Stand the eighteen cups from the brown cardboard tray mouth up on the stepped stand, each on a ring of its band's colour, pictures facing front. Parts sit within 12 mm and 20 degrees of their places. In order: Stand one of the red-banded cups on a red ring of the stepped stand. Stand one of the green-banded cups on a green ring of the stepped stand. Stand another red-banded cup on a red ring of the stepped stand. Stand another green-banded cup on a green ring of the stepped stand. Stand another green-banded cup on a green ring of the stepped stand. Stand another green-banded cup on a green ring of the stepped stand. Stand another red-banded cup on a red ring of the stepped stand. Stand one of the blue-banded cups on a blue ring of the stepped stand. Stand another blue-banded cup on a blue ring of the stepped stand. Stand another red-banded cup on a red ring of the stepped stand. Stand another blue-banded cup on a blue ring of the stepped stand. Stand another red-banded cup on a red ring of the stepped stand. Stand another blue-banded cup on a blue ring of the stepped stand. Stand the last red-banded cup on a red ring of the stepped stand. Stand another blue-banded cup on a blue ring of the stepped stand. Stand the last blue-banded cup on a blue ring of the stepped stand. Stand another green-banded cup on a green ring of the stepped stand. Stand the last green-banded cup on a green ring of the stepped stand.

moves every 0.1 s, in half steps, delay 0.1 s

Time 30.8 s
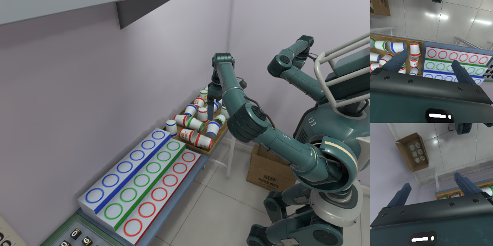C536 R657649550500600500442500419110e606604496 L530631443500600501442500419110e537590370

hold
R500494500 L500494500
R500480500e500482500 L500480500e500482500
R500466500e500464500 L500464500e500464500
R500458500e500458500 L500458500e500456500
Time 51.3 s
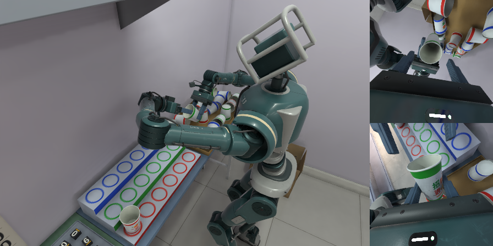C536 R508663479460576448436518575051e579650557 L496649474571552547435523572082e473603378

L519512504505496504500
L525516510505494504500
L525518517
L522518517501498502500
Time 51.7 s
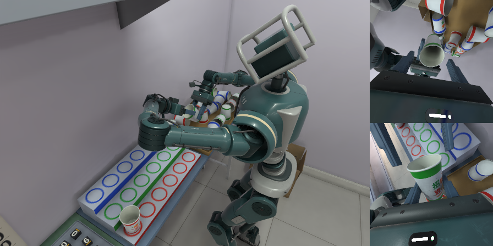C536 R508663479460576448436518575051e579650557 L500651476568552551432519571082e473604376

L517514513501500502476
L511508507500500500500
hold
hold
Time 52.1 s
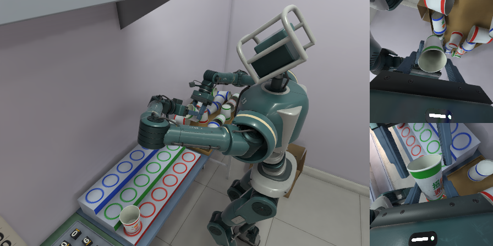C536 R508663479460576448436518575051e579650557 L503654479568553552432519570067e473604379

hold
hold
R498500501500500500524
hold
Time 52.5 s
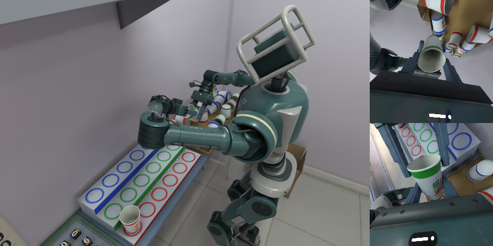C536 R508663479461576448436518575051e579650557 L503654479567553552431519570060e473604379

hold
hold
hold
hold
R501498502 L496498498
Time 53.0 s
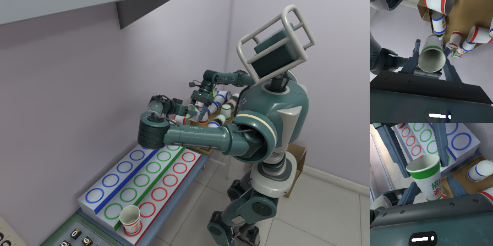C536 R508663479460576448436518575074e579650557 L503654479568553552432519570060e473604379

R506490506 L479486485
R510480515 L460476466502502503500
R515480528 L442482437507514519500
R518484540504498500506 L430496414512526535500
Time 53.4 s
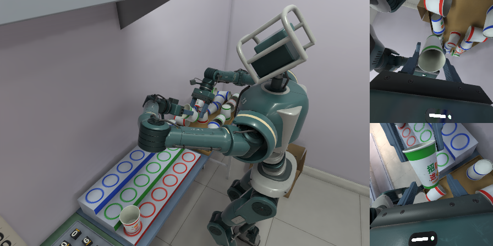C536 R509660482460576448436518575074e580648558 L497651473567554551432516572060e474604375

R518502552518490498500 L429508405514536545500
R518518562532484499500 L428516401515544550500e518498453
R516528563538480497500 L430520400515550550500e517500459
R515530561539478494500 L429522398514552548500e517506459
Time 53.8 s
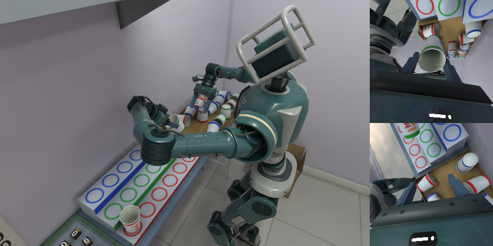C536 R513662494465584459430506571080e586645561 L481653453559570540454487588060e477604363

R514532560541478493500 L429522398510554546500e515508464
R514532560540478492500 L429522398508556542500e514508470
R514532560539478490500 L432522399506560539500
R515532561538476488500 L430522395503562538500
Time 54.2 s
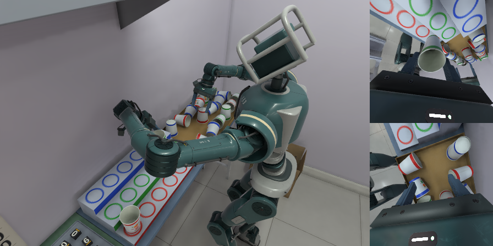C536 R516669507475595480419491558080e586641562 L466657430546585525500472596060e481606355

R514532560536474487500 L428520396501562535500
R512532561538474486500 L428520396499564532500
R511530559537476484500 L428520396494566528500e508504486
R513530558534476483500 L427520399492568524500e509500487
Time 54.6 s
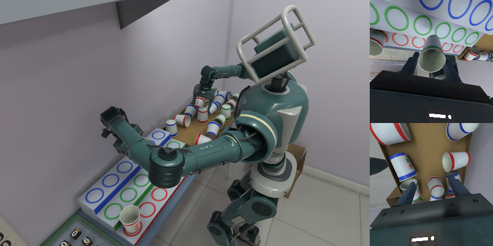C536 R519676520486599504408486537080e585638563 L451661408531595508549477584060e483609349

R514530560533476482500e494482501 L426518397490568522500e507504489
R514528557532476480500e494472501 L426518397488568519500e510510486
R512524554528480480500e494476501 L428522396486568516500e505508490
R509520544523484483500e494478501 L434526407484562512500
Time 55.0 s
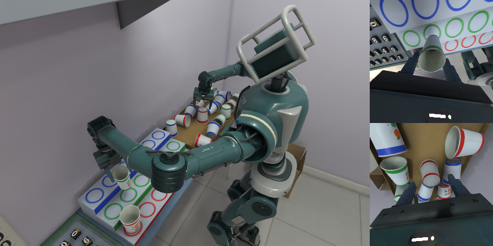C536 R522682533498596527402493517080e584635563 L435665386515598489586492550060e485610346

R508518535514488489500e498482501 L451536434486544508500
R505514527508494495500e508486505 L472542463493524504500
R503510517e507494503 L487530482497512502500
hold
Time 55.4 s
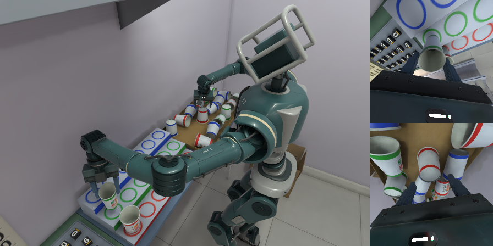C536 R524686540503593537400499510080e584631563 L426673373506597479597499525060e485612345

hold
hold
R501518502 L499512498
R503538505 L498524497
R503552505499498498500 L501534497501500497500
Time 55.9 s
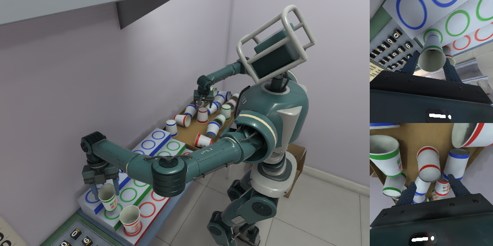C536 R524688540502593537400499510080e584631563 L426674373506597478597500524060e485613345

R503554501 L500536500501502497500
R500546500 L500532500
R500532500501500502470 L500524500500500500522e495512503
R502518499 L500514500e499514498
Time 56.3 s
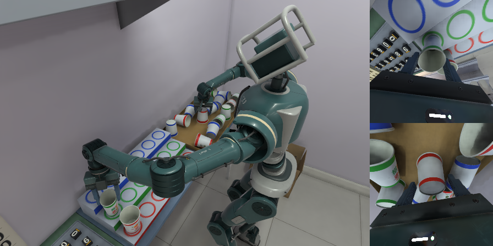C536 R524698541503593536400500509080e585636563 L426682372507597478597498523060e484615346

Le501508497
hold
hold
hold
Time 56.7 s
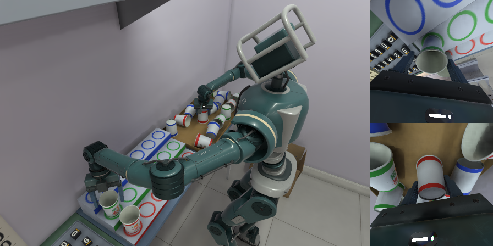C536 R524701541502593537400499509060e585637563 L426683372507597478597498523082e484616346

R500496500 L500496500
R500474500 L500474500
R499448498497502499500 L504448507503500498500
R493424485489506505500 L522434536512496490500
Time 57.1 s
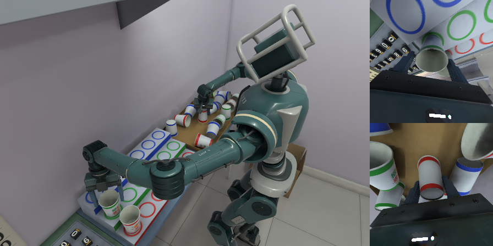C536 R524699541502593537400499509053e585636563 L426681372507597478597498523082e484616346

R490416469478514509500 L545434568524492482500
R486430455460524511500 L563446593532492475500
R482448445445534513500 L573462605537490472500e501492502
R478456438437538513500 L577472612537490469500e499498503
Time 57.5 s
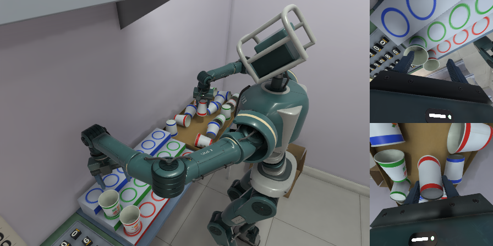C536 R522682534500598519402496520052e587631564 L434668385519598495595483526082e485614345

R477458434435540510500 L578472614539488468500e496502505
R476458432434538504500 L577474612538488467500e496504505
R477460429433536499500 L577474615538488467500e494506506
R475460430433536495500 L576472613538490467500e494508506
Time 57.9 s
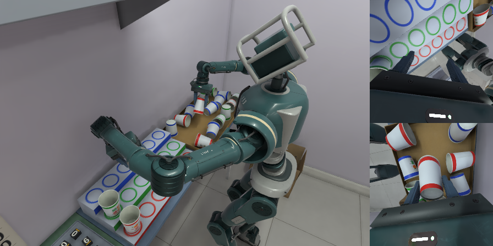C536 R518674522492597479411503545052e591633565 L449662406537591520588459525082e484614346

R476458432433534490500 L576472613538490467500e492508510
R476456432432530489500 L575470611537490465500
R476454432431528484500 L577470612537490465500
R479454436432522481500 L573470610537490465500
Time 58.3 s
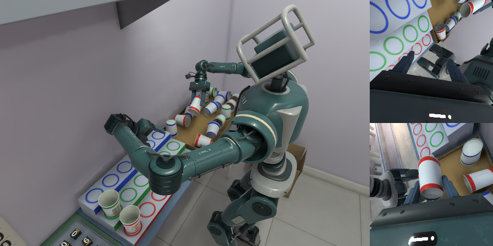C536 R512663505485572432428539557052e592639564 L468655434557567548570430514082e482615349

R480454437431518480500 L572468608537490465500
R477454441431516477500 L569468606534492464500e480520532
R478454443439510477500 L564470599532492468500e478518537
R480460449454506484500 L554478582525494475500
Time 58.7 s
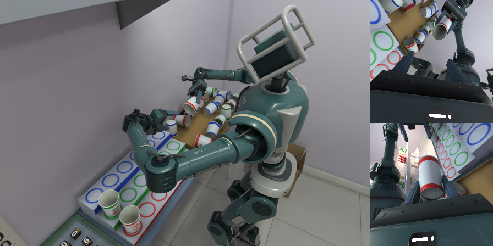C536 R507653492481531407444574537052e590648561 L484648457567536565549413497082e479620354

R485470457473504491500 L539486558514496484500
R493482474488502496500 L519492531507498493500
L506498510
hold
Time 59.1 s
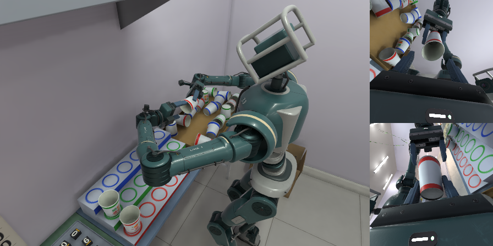C536 R504646483480510403452586519052e586654558 L493644470569519570538409487082e475623361

R501502502500500500500
L501500502
R500500500 L508498509500498500500
L519498519498496501500
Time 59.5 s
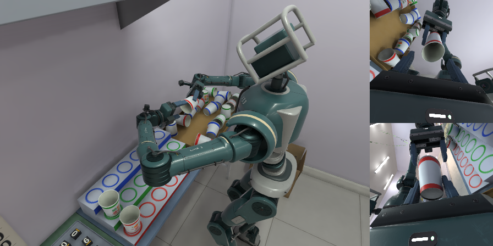C536 R504646483480510403452586519052e587654558 L493644470569518570538409487082e475623361

L524502527498496501500
L525506529500496500500
L523506526
L519504519500500500476
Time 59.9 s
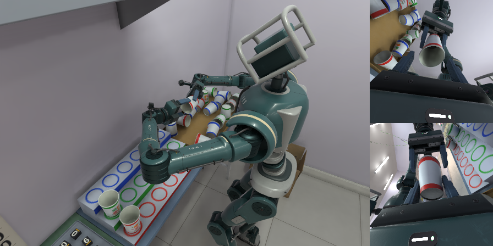C536 R504646483480510403452586519052e586654558 L497644475567519572539409488082e474623363

L511502510
hold
hold
hold
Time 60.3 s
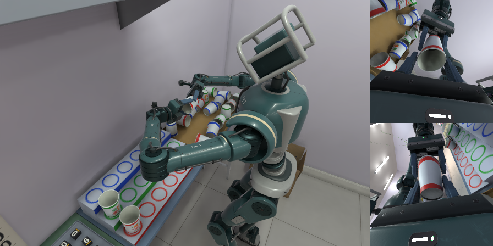C536 R504646483480510403452586519052e586654558 L500645478567519572539409488064e473623365

L500500500
R498502501500500500523
hold
hold
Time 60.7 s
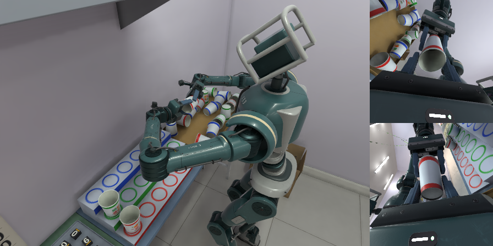C536 R504646483480510403452586519051e586654558 L500645478567519572539409488060e474623365

hold
hold
hold
R502498503 L496500498
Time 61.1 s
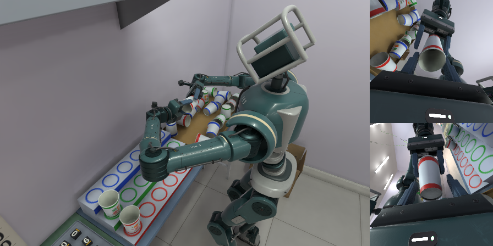C536 R504646483480510403452586519074e586654558 L500645478567519572539409488060e474623365

R504498518 L481496481
R510500539502500499506 L466494460496498500500
R525510555511498495500 L455504432479496497500
R541524566521496489500 L451518410460492489500e529468444
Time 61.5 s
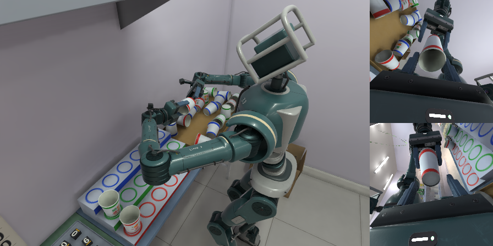C536 R506646489480512403453586520079e588653559 L495645472566521572539408492060e475623362

R553536566534494483500 L455528401445488487500
R558546563546494479500 L458536399438484487500
R562550561551494475500 L460540398436480488500
R564552561552494474500 L459540396437476490500
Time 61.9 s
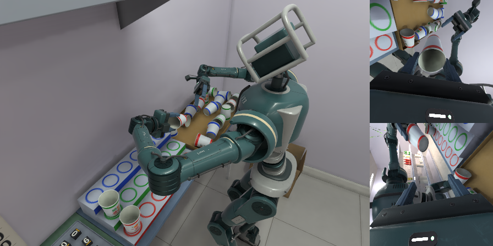C536 R518655503487541410464583543080e598644563 L485651450562544566528410533060e482617349

R563550560553494476500 L462540398438472492500
R563550562553494476500 L461540397439470493500
R564550564552494474500 L460540395439466496500
R566548565552494474500 L459540393440464498500
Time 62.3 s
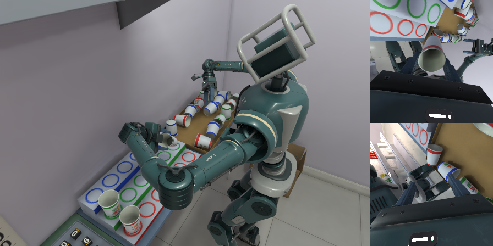C536 R532666516501574432476566571080e604636566 L476660428552567553511433574060e490617339

R565546563553494476500 L460538395443460500500
R564544564553496476500e515482502 L459538396447458502500
R565542566553496476500e515482502 L457538394448456504500
R565542566552494477500 L458538394448454507500
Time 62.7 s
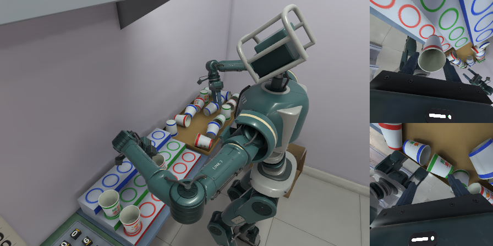C536 R546676530518592467483536592080e609632566 L467668405538586535484468594060e497620332

R562538561547494477500 L461540400453454511500
R557534557546496479500 L462544406458456512500
R546528547534498486500 L474548432470470509500
R535522533519498493500 L486548462484484505500
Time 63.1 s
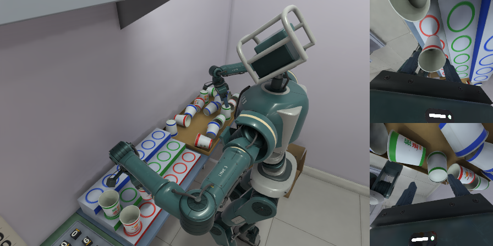C536 R559684543533594500484506599080e612631566 L459677384523596516455496589060e503625327

R518512517508498495500 L493530485
R506504506
R500500500500500500500
L500500500498500501500
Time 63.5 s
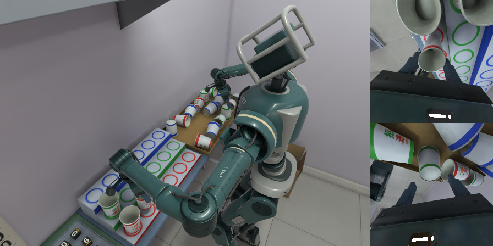C536 R562686547536593506483500599080e615631566 L458682381521597513451499587060e504625326

hold
hold
R499520498 L500512504
R499540498499500503500 L501522506498498501500
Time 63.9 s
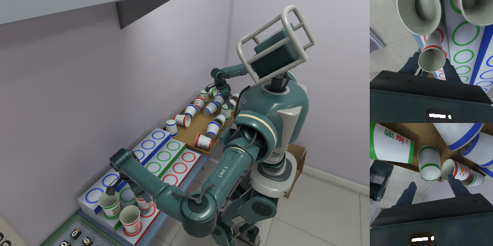C536 R562687547536593506483500599080e615631566 L458683381521597512451499587060e504625326

R499550498 L502528503498496501500
R500552500 L501532502498496501500
R500546500 L501530502
R500532500501498502470 L499524503501498502522
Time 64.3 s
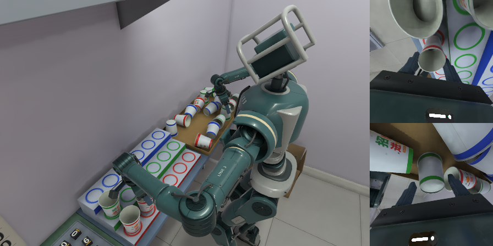C536 R562698546535593505483501599080e615634566 L458689382520597511449500586060e503625327

R500516500 L500512500
L502504499500500500500
L500500500
hold
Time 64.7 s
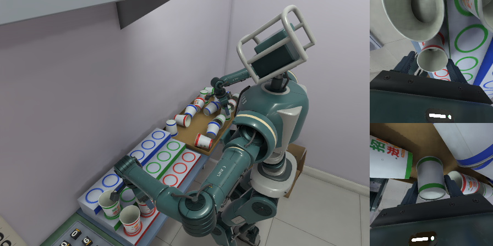C536 R562701546534594506482500598062e614636565 L458691382519597512448500586082e503626327

hold
R500496500 L500496500
R500476500 L500474500
R499450498497502499500 L500450504503502498500
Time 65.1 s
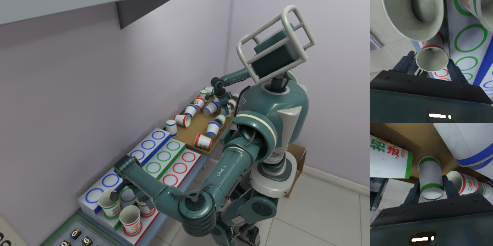C536 R562700546534594506482500598053e614636565 L458691382519597512449500586082e503625327

R497422495492502503500 L511432529515516493500
R493404488484504505500 L523428556527532490500
R476406473470506512500 L532438581538542488500
R456414452452510518500e501476502 L538450594545546489500
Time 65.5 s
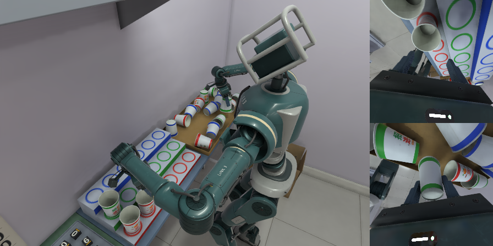C536 R561682544531595497485508598051e616631566 L461676390527594522463489592082e502624328

R440428434443512519500 L539458600547546489500
R430440426443512519500 L541462599550544493500
R425454422443510519500 L539464600552540496500
R423460418443510519500 L539462600554538497500e470486531
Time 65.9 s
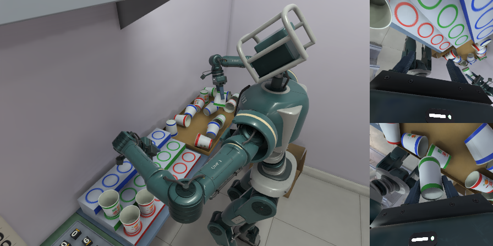C536 R548667530516589458488544589051e614629566 L470667412544580541493458590082e496621333

R420460418442512520500 L539462600558536499500e470486531
R420460421443512519500 L537462600559532503500e469490534
R421460420443512519500 L538462599560530505500
R421460420442510517500e458532493 L538462599560526505500
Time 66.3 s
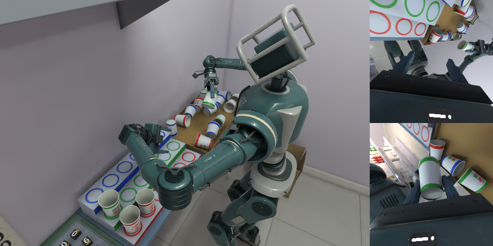C536 R530658513500564424485576564051e605634566 L479658434557560557516424563082e489618339

R422460421440510517500 L537462600564524507500
R422460421441512518500 L537460600565520509500
R427466421444510516500 L536460595563516510500
R436472424449508513500 L534464588559512511500e470520547
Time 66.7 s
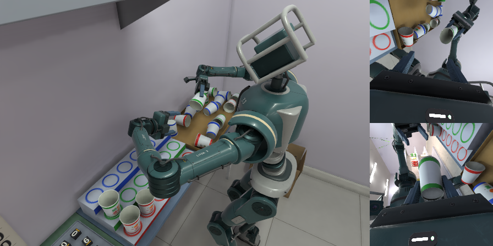C536 R514649496488525404477593527051e596642564 L487649455566534568529406519082e482620349

R451484434463508509500 L526472576545506507500e473516548
R466494450480506506500 L519480557528502504500
R484500470 L512488530515500502500
R495502489
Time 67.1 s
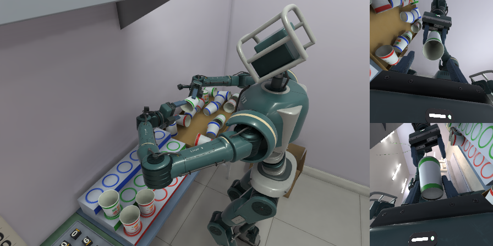C536 R505645483484502401472596506051e586653558 L493644469568517571534406490082e476623359

hold
R500502500498500501500
hold
R500500500500500500500
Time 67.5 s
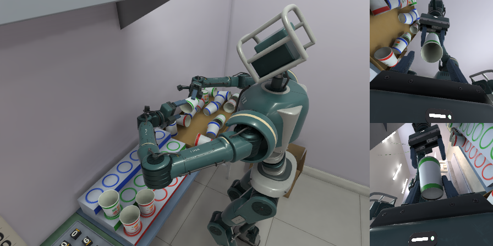C536 R504645483483501401472596506051e586654558 L493643470568516572534407489082e476624359

L502502503
L515504512497498502500
L528506525493496504500
L531506530
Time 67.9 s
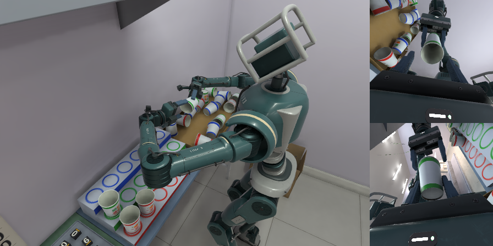C536 R504645483483501401472596506051e586654558 L494644471567517572535407490082e476624360

L530508529498500501476
L518506517
hold
hold
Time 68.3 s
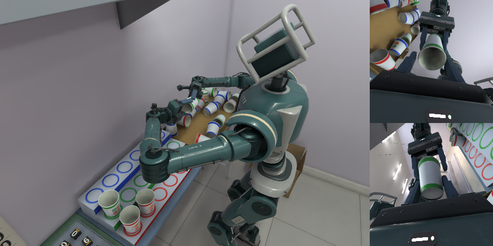C536 R504645483483501401472596506051e586654558 L500645477566520572536407492068e474623364

hold
hold
R500500500500500500524
hold
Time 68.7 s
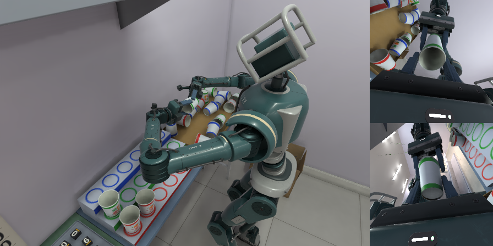C536 R504645483483501401472596506050e586654558 L500645476566519572536407492060e474623364

hold
hold
hold
hold
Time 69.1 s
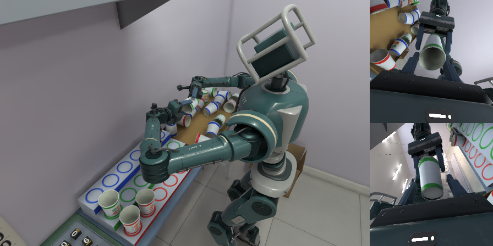C536 R504645483483501401472596506074e586654558 L500645476566520572536407492059e474623364

R500500504 L496498498
R504500528 L482496483
R509504556504500502506 L465494463497500499500
R517518584523498507500 L451500441481498496500
R522534602545496515500 L440510422460494492500e523464457
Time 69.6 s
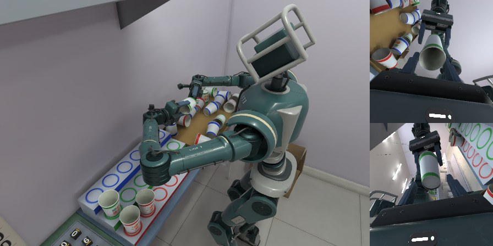C536 R505646487483501401472596506074e588653559 L497645474566520572536407493059e475623361

R524544610558492521500 L435520415447488491500
R526548609563486522500 L437524414440484491500
R528550612567482520500 L436528413437480490500
R528552612568480519500 L436530413435476491500
